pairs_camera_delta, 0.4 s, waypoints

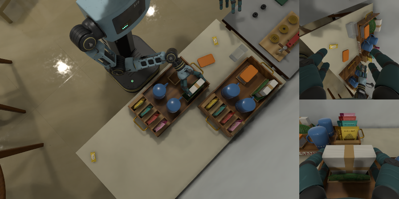R 255 -75 1145, 63 71 31, -72 69 -10, 95, tips 18 -55 132, 19 56 132, -19 55 132, -19 -55 132. L 436 -498 1110, 22 77 60, 29 54 -80, 94, tips 19 55 131, 19 -55 131, -19 -55 131, -19 55 131. Base. Camera 2021, -1 -15 -99

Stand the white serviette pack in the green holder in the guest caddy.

R: position x=+0 y=+4 z=+31 rotation rx=+0.2 ry=-0.1 rz=-0.1 grip=-15 thumb thumb_x=+0 thumb_y=+7 thumb_z=+1 index index_x=+0 index_y=-12 index_z=+2 middle middle_x=+0 middle_y=-10 middle_z=+2 ring ring_x=+0 ring_y=+10 ring_z=+2 | L: position x=+0 y=+0 z=+0 thumb thumb_x=+0 thumb_y=+1 thumb_z=+0 index index_x=+0 index_y=+0 index_z=+0 middle middle_x=+0 middle_y=+0 middle_z=+0 ring ring_x=+0 ring_y=+0 ring_z=+0 | base forward=+0 left=+0 turn_left=+0.0
